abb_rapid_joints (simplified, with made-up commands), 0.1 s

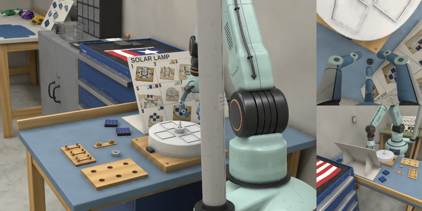R joints 27 24 106 7 42 -25, 407 -213 91, -1 1 -100, 99 -12 -1, 42, tips 0 -29 147, 26 15 147, -25 14 146. Torso joints 256. Base. Camera -664 842 655, 73 -60 -34, -62 -78 4
MoveAbsJ [27.0,24.3,106.3,6.7,42.4,-25.1], v10, fine, tool0;
g_MoveTo 42.2;
Set_thumb [0.0,-28.7,146.7];
Set_index [25.6,15.0,146.9];
Set_middle [-25.2,14.4,146.4];
Set_torso [255.9];
Set_base [0.0,0.0,0.0];

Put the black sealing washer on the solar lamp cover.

MoveAbsJ [29.1,29.9,101.0,6.9,41.7,-27.3], v300, fine, tool0;
g_MoveTo 42.4;
Set_index [25.7,15.1,146.8];
Set_middle [-25.4,14.3,146.3];
Set_base [-0.2,0.1,0.0];
